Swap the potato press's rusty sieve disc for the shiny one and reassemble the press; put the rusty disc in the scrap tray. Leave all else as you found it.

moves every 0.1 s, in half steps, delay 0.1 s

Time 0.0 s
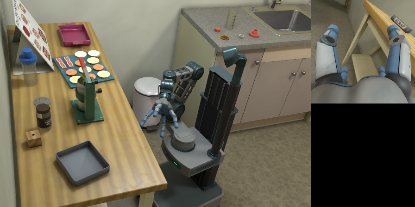C537 R537796599485530406406525523160t500407658i593500658m500593658r407500658e590779714

hold
R500498500
R500490500e500490500
R500480500e500480500
R500472500e500470500
R500466500e500462500
R500456500e500456500
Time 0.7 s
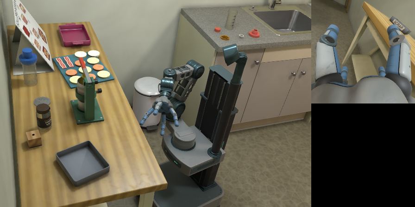C537 R537793599485530406406525523160t500407658i593500658m500593658r407500658e590776714

R500448500e500454500
R500444500e498456499
R500450500e500456500
R500456500e500456500
R500456500e500456500
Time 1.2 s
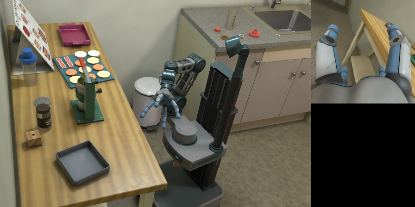C537 R537780599485530406406525523160t500407658i593500658m500593658r407500658e590764714

R500456500e500456500
R500456500e500456500
R500454500e500454500
R500452500e500454500
R501456498e500454500
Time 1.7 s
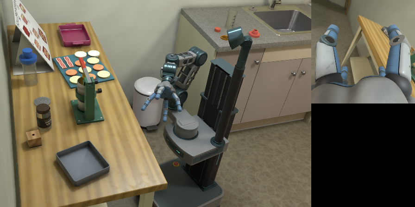C537 R537769599485530406406525523160t500407658i593500658m500593658r407500658e590753714

R501460498e500456500
R500458500e500458500
R499454502e500458500
R500454500e500456500
R498458499e500456500
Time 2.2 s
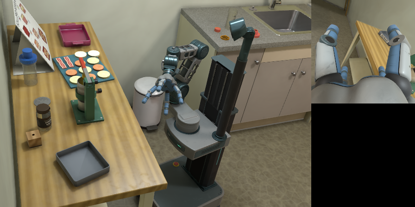C537 R538756599485530406406525523160t500407658i593500658m500593658r407500658e590741714

R500456500e500456500
R500456500e500454500
R500456500e500454500
R500454500e500454500
R500454500e500454500
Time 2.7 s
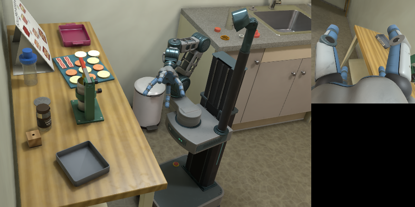C537 R537745599485530406406525523160t500407658i593500658m500593658r407500658e590730714

R500454500e500454500
R500456500e500454500
R501462498e500454500
R500472500e500458500
R500482500e500474500
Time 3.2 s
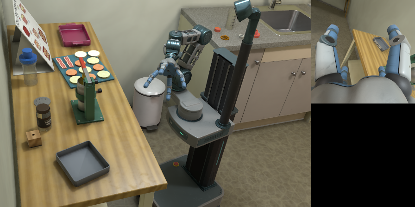C537 R537733599485530406406525523160t500407658i593500658m500593658r407500658e590718714

Re500490500
hold
hold
hold
B503500499
B513500498
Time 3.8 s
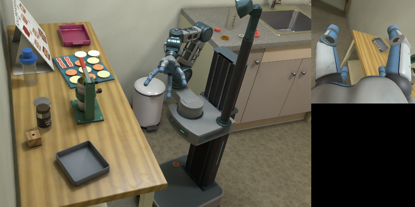C537 R537731599485530406406525523160t500407658i593500658m500593658r407500658e590714714

B528500495
B542500491
B551499488
B553499488
B550499491
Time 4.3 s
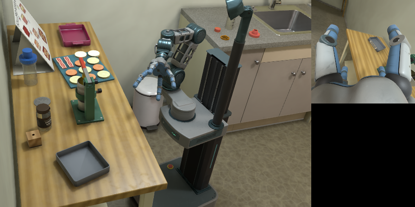C537 R522731591483530406407525525160t500407658i593500658m500593658r407500658e577714705

B541500494
B528500496
B512500497
hold
hold
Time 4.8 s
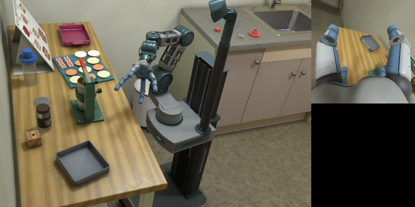C537 R504731583481530407407525527160t500407658i593500658m500593658r407500658e562714696

hold
hold
hold
hold
hold
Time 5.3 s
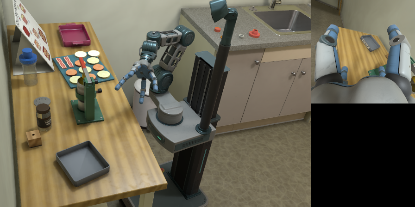C537 R504731584480530407407525528160t500407658i593500658m500593658r407500658e563714696

hold
Ri505500498r495500498
Ri515500493r485500493
Ri525500485r475500485
hold
Ri514500490r486500490
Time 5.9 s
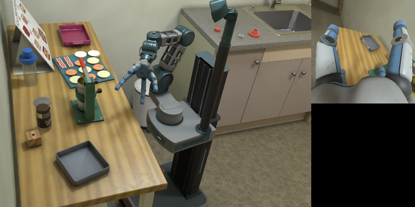C537 R504731584480530407407525528160t500407658i611500649m500593658r389500649e563714696

Ri510500492r490500492
Ri507500494r493500494
hold
R497500501501502498500t500506500m500494500
R482494502503508493500t500512500m500488500
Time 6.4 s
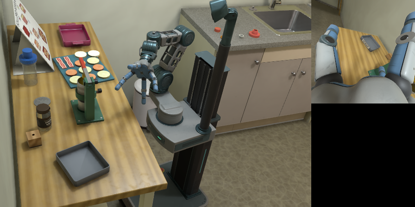C537 R504731584480530407407525528160t500407658i624500638m500593658r376500638e563714696

R465486502507514486500t500511500
R452478503512522479500t500511499m500489499
R449472504512526474500t500511500m500489500
R449470504512528474500t500511500m500489500
R447470504511530476500t500512500m500488500
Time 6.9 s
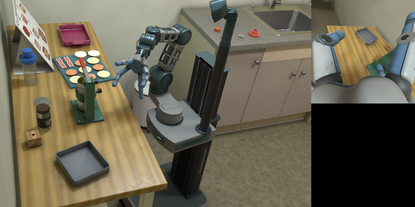C537 R494727585471542414419537545131t500426658i624500638m500576658r376500638e558712694

R445470503510532478500t500511500m500489500
R445472505510532480500t500511500m500489500
R445478505510532480500t500512500m500489500
R444484502510534480500t500512500m500489500
R443490498509534482500t500512500m500489500
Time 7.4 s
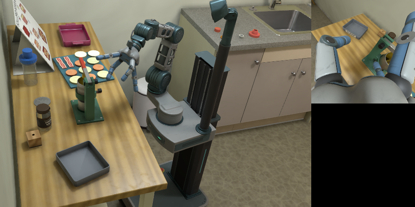C537 R481721586460555426440545566100t500442658i624500638m500561658r376500638e546708689

R446498497507534481500t500512500m500488500
R451508494506528483500t500512500m500488500
R460512492505522487500t500512500m500487500
R477510493503514493500t500513500m500487500
R493504497t500512500m500487500
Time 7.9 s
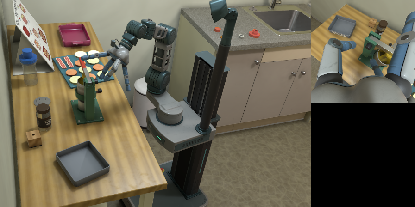C537 R467721585453567443469548582060t500463658i624500638m500542658r376500638e536706678

Rt500506500m500487500
R499500502499500502500t500504500m500494500
Rm500498499
R500500500t500505498i498500502m500494497r502500502
R494502498t500501500i499500500m500498500r501500500
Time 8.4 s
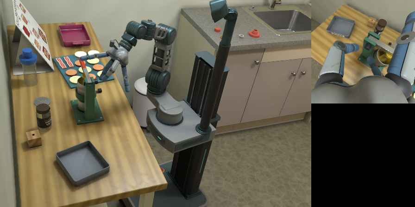C537 R467722585452567443470548582039t500472658i624500638m500530658r376500638e535706677

R485508494t500499500r500500499
R475512493r499500499
R473514492
R475512493r500500501
R481508493
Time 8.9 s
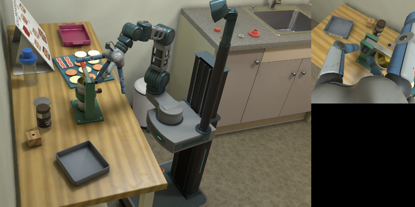C537 R462724584452567443470548582037t500472657i624500638m500528658r376500638e534706675

R489504496
hold
hold
R500500500r500500499
Rt500505500m500494500
hold
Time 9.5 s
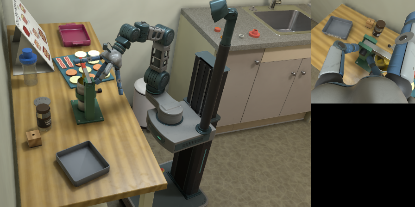C537 R460725583452567443470548582036t500472657i624500638m500528658r376500639e533706674

Rt500505500m500494500
Rt500505500m500494500
Rt500505500m500494500
Rt500505500m500494500
Rm500500499
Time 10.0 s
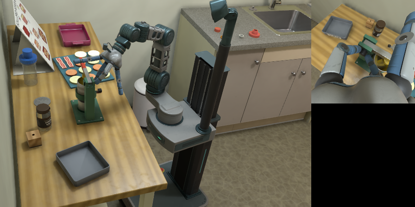C537 R460725583452567443470548582021t500480658i624500638m500519658r376500638e533706674

Rt500507496i499500501m500489494r501500501
Rt500515491i496500504m500477486r504500504
Ri493500506r507500506
R506500502t500509495i493500506m500484492r507500506
R515500506i493500506r507500506
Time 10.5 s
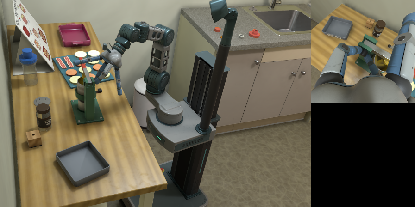C537 R460725583452567443470548582015t500483656i619500642m500516657r381500642e533706674

R522500508i493500505r507500505
R526498510t500511495i493500505m500483491r507500505
R526498510t500513493m500480488e521500512
R526500510t500511495i493500504m500483491r507500504
R521498508t500509496i494500504m500485492r506500504
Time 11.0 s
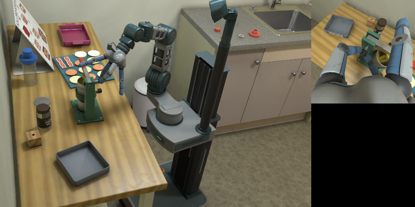C537 R465725585452567443470548582015t500482656i610500649m500516656r390500649e536706677

R509500504t500512494i494500503m500482490r506500503
R502500501t500510495i495500503m500485492r505500503
hold
Ri496500502r504500502
Rt500509496m500486493
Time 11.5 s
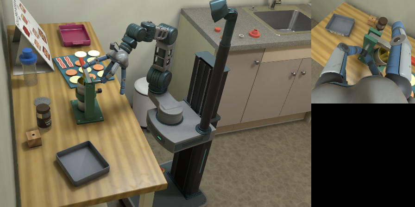C537 R467725586452567443470548582015t500482656i602500654m500516657r398500654e537706678

Rt500498501i497500501m500497499r503500501
Rt500476507i497500501m500523506r503500501
Rt500452507i495500502m500549508r505500502
Rt500439501i495500502m500573500r505500502
Rt500457497m500557496
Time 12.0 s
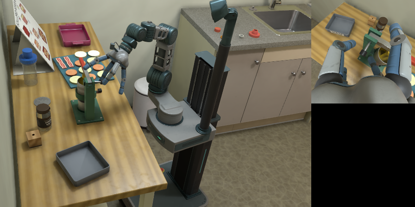C537 R467725586452567443470548582079t500448665i597500656m500546664r403500656e538706678

Rt500472494m500535493
Rt500485495m500515495
hold
R500498500t500502499i493500500m500496499r507500500
R501488503503498499500t500512500i487500500m500488500r513500500
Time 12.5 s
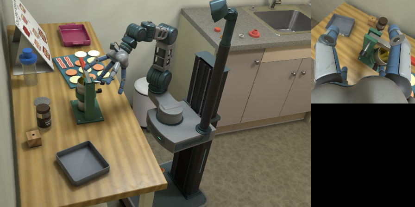C537 R467725586452567443470548582160t500408658i594500657m500593658r406500657e537706678

R502476505506492500500t500512500i488500500m500488500r512500500
R498464510512484507500t500511500i489500500m500489500r511500500
R491458514517478513500t500511500i489500500m500489500r512500500
R481460516519474518500t500511500i489500500m500489500r511500500
R472466517521474519500t500511500i489500500m500489500r511500500
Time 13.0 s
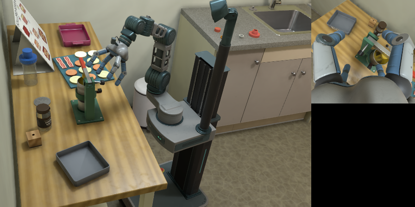C537 R466717588455570444457538582130t500427658i576500658m500575658r425500658e535706676

R470472518523476517500t500511500i489500500m500489500r511500500
R468476518526478516500t500511500i489500500m500489500r511500500
R466482517529480513500t500511500i489500500m500489500r511500500
R463486518531480509500t500511500i488500500m500489500r512500500
R464490516531480508500t500512500i488500500m500489500r512500500
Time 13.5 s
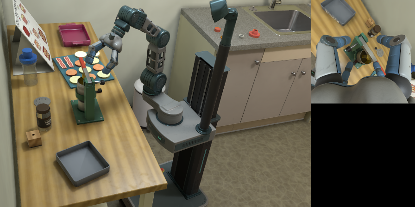C537 R459711592456574450438515577100t500442658i561500658m500561658r439500658e526706668

R466494517530480505500t500512500i488500500m500488500r512500500
R465500519532480501500t500513500i488500500m500488500r512500500
R466504517533480497500t500513500i488500500m500487500r512500500
R465510513532480495500t500506500i487500500m500487500r513500500
R470516510531480492500t500506500i489500500m500492500r507500500
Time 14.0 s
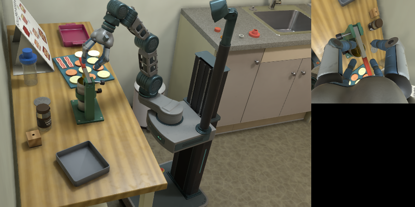C537 R451710597462585464424493565064t500461658i544500658m500544658r456500658e512707654

R478522509530478490500t500508498i490500497m500490497r510500497
R481526506528480489500t500503500i496500500m500496500r504500500
R487526501520484493500t500507497i489500496m500488496r512500496e475504469
R494522500512488496500t500498501i501500501m500500501r500500501e495498490
R500512500507492498500i502500501e503496499
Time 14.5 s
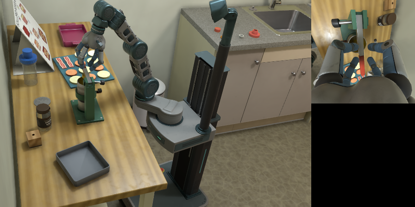C537 R445716599474595480412486546039t500471656i529500656m500529656r471500656e499710641

Re500498500
Rt500498500
hold
hold
R501508498503500497500
R499518497505500491500
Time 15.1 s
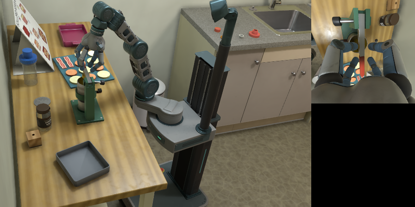C537 R445717600475595482411485543046t500467657i532500657m500533658r467500657e499710641

R497522497506500489500
R497520497505500491500e496500488
R498516499505500493500e502496490
R499512497504500495500e501496492
R498506499503500497500
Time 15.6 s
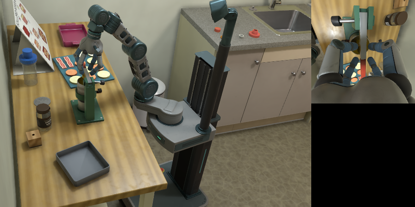C537 R445722599482597486410490543047t500467657i532500657m500533658r467500657e498710638

hold
hold
Rt500505500i495500500m500495500r505500500
hold
Rt500505500i495500500m500494500r505500500
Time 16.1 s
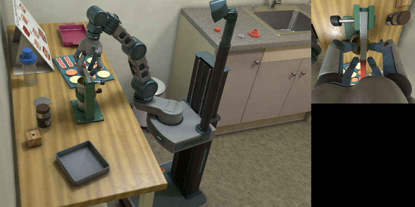C537 R445723599484598487410490542045t500468657i532500657m500532658r468500657e497710638

Rt500505500i495500500m500495500r505500500
Rt500505500i495500500m500495500r505500500
Rt500505500i495500500m500494500r505500500
Rt500505500i495500500m500494500r505500500
Rt500500499i500500499m500493500r506500500
Rt500499500i500500499m500498499r507500499
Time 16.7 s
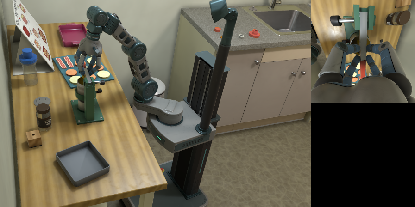C537 R445723599483598487410490542028t500477658i524500658m500524659r475500658e497710637

Rt500502499i497500499m500496498r503500499
Rt500512496i483500493m500482491r516500492
Rt500520491i470500485m500469483r529500483
R500498500t500525486i463500476m500461474r538500474
R502486501498500506500t500521488i468500480m500466478r534500478
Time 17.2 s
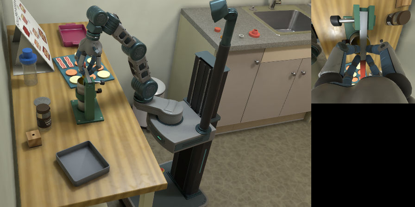C537 R445723599484598488410490542023t500479657i522500657m500521658r478500658e497710637

R504474501496500511500t500516492i475500486m500473485r526500485
R506462502494500515500t500517491i474500485m500472483r528500484
R504462501494500515500t500519489i470500482m500468480r531500481
R502474501t500516492i475500486m500473485r526500485
R502488501499500504500
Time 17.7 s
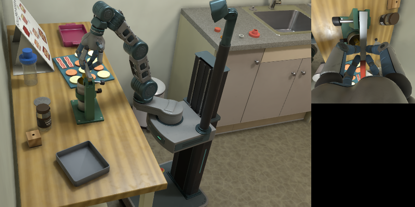C537 R445716599474595484411483543022t500479656i521500657m500521658r479500657e499709638

Rt500518491i472500484m499470482r530500483
Rt500521489i468500481m499467479r533500480
Rt500523487i465500478m499464476r536500477
R510498502500498500500m499464476
R526496505500494500500m499464476
R555500508497488503500m499464476
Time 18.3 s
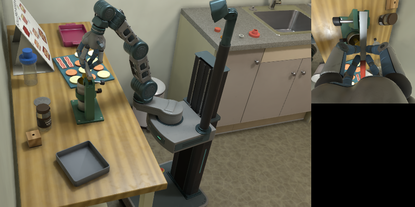C537 R446715599473595484411482543022t500479656i521500657m500520657r479500657e500708638

R582512509492482510500
R603518500486476514500
R606518480480474514500
R595528457479474511500
R584544446482474508500
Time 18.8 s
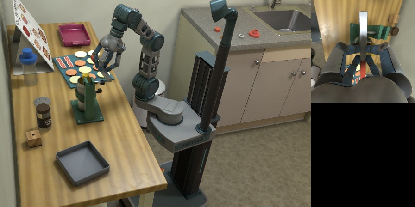C537 R466718598468590472407477529022t500479656i521500657m500520657r479500657e521706659

R576560445489472502500i466500477m499464476r535500477
R569574442493472495500m499464476
R558580436498472493500m498464476
R547580432504474495500m498464476e527520457
R533580423510474495500m498464476
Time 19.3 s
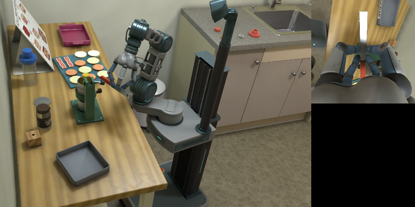C537 R484733584475587457403476509022t500480656i521500657m500520657r479500657e531711664

R521578416515474493500m498464476
R511576419521476491500m498464476
R504574422527478491500m498464476
R496574426529478492500m498464476
R484576430529476492500m498464476
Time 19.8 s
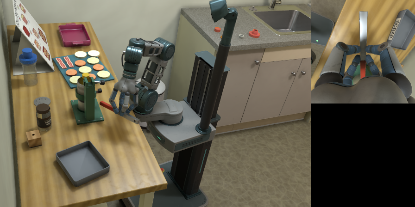C537 R490754564489594467403483484022t500480656i521500657m500520657r479500657e533711643

R475572446524478494500m498464476
R475562465514484497500m498464476
R483546483504490500500m498464476
R491530495m498464476
R498516499499500502500t500512494i481500490m499480490r519500490
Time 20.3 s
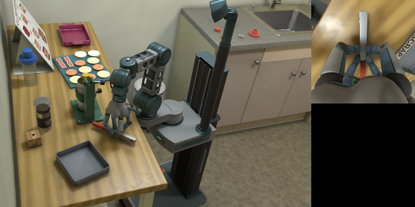C537 R486772552498599483406493466022t500480656i521500657m500520657r479500657e526706623

Rt500501500i501500500m500499500r499500500
R500498500t500498500i502500500m500502500r498500500
Rt500496500i504500500m500504500r496500500
Rt500490500i509500500m500511499r489500500
Rt500488500i511500500m500513499r488500500
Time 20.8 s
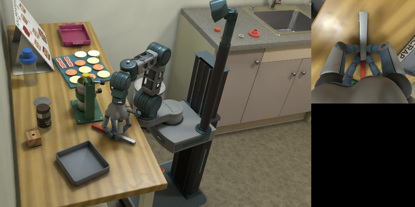C537 R485774552498598483406492466027t500477657i524500657m500523658r477500657e526706623

Rm500510499r488500500
Rt500497500i503500500m500503500r491500500
R499496502t500501500
R499480504m500498500
R500458506499502502500t500499500i499500500r498500500
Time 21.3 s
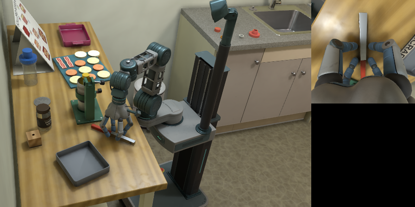C537 R485773552498598483406492466049t500466657i534500657m500534657r464500657e526706623

R497434518493510506500t500503499i493500498m500493498r508500498
R494416532488518510500t500500501i501500500m500501500r504500500
R489412545482522515500t500500501i501500501m500501501r503500501
R486416548478522518500i503500501m500503501
R486414548476522519500
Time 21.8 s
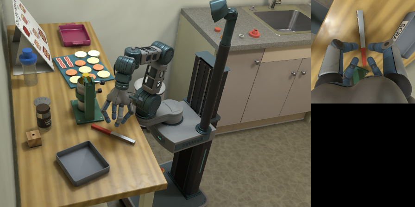C537 R484756558488596475404483477046t500467657i532500657m500532657r467500657e531708631

R487410551478524518500
R486408555482524513500
R486406555488524508500
R476410557492524504500
R467416560496524500500
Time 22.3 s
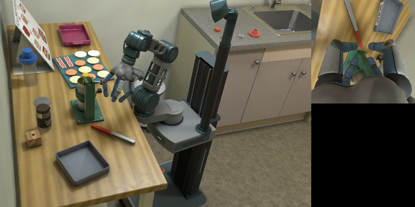C537 R480735570471588464405468500047t500467658i533500657m500533658r466500658e537712643

R451428563503524497500
R437444566508524495500
R422468565513526488500
R412488563517526483500
R402504555516524480500
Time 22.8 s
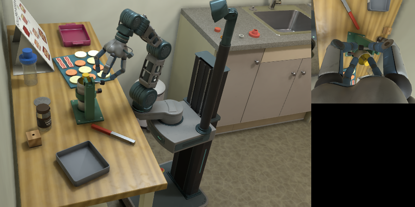C537 R467715588466590473407471522047t500467658i533500657m500533658r466500658e526707641

R405514543513522482500
R426518528509518488500
R451516511504512495500
R476510502502506501500
R491504501
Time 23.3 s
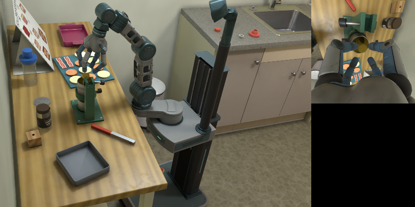C537 R447718598475596486408481536047t500467658i533500657m500533658r466500658e508706633

hold
hold
hold
R498512499502500494500
R497524497504500491500
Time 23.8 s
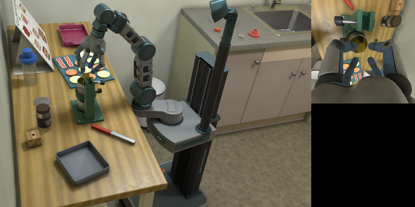C537 R446718598474596487409480536047t500467658i533500657m500533658r466500658e508706633

R495536496507500488500
R495540496507500488500
R496536499506500489500
R498524499
R500510500501500498500
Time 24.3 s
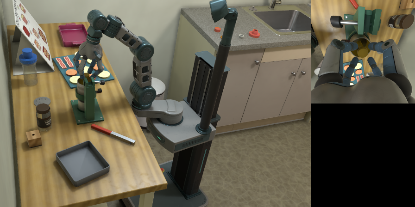C537 R445727598483598491407488536047t500467658i533500657m500533658r466500658e506706632

R500502500
hold
Rt500506500i495500500m500495500r505500500
hold
Rt500506500i495500500m500495500r505500500
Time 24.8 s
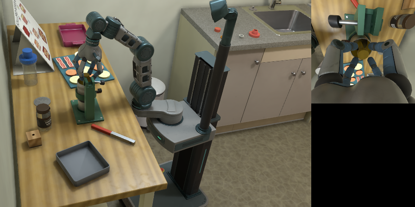C537 R445728598484598492407488536046t500468658i532500657m500532658r467500658e506706632

Rt500506500i495500500m500495500r505500500
Rt500506500i495500500m500495500r505500500
Rt500506500i495500500m500495500r505500500
Rt500501500i495500500m500499500r505500500
Rt500502499i498500499m500497499r502500499
